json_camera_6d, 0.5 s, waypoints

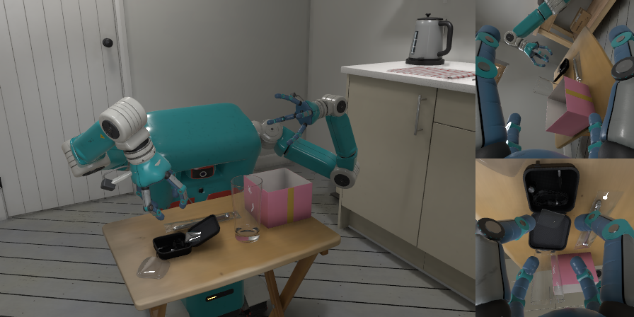R -152 98 917, 31 81 50, 32 -58 75, 57, tips 0 -35 123, 36 0 123, 0 36 123, -36 0 123. L 141 -120 1291, -82 27 -51, -51 5 86, 126, tips 0 73 123, 73 0 123, 0 -73 123, -73 0 123. Camera 503, -2 -95 -32
{"right": {"position": [-0.152, 0.098, 0.917], "rotation": [-0.896, 0.079, 0.438, 0.315, -0.582, 0.750], "gripper": 0.057, "thumb": [0.000, -0.035, 0.123], "index": [0.036, 0.000, 0.123], "middle": [0.000, 0.036, 0.123], "ring": [-0.036, 0.000, 0.123]}, "left": {"position": [0.141, -0.120, 1.291], "rotation": [-0.252, -0.963, -0.096, -0.512, 0.048, 0.858], "gripper": 0.126, "thumb": [0.000, 0.073, 0.123], "index": [0.073, 0.000, 0.123], "middle": [0.000, -0.073, 0.123], "ring": [-0.073, 0.000, 0.123]}}

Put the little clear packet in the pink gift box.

{"right": {"position": [-0.144, 0.119, 0.927], "rotation": [-0.896, 0.079, 0.438, 0.315, -0.582, 0.750], "gripper": 0.052, "thumb": [0.000, -0.033, 0.123], "index": [0.032, 0.000, 0.123], "middle": [0.000, 0.032, 0.123], "ring": [-0.032, 0.000, 0.123]}, "left": {"position": [0.141, -0.120, 1.291], "rotation": [-0.252, -0.963, -0.097, -0.512, 0.048, 0.858], "gripper": 0.126, "thumb": [0.000, 0.073, 0.123], "index": [0.073, 0.000, 0.123], "middle": [0.000, -0.073, 0.123], "ring": [-0.073, 0.000, 0.123]}}
